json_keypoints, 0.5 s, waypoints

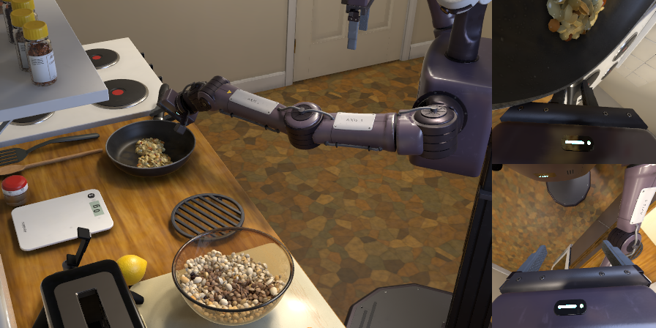R 305 42 380, 0 0 -100, 0 100 0, 110. L 862 65 42, 79 -20 -58, 61 34 71, 28. Camera 12 1594 1069, 29 -77 -57, -94 -35 0
{"right": {"points": [305.0, 41.8, 500.4, 304.7, -23.4, 380.5, 304.8, 106.6, 380.3]}, "left": {"points": [767.4, 88.9, 111.9, 876.7, 72.7, 59.4, 847.6, 56.5, 25.4]}}

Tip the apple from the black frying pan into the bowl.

{"right": {"points": [304.8, 41.5, 500.4, 304.6, -23.6, 380.5, 304.8, 106.4, 380.4]}, "left": {"points": [734.4, 104.4, 111.3, 832.9, 58.5, 56.3, 804.0, 51.5, 26.5]}}
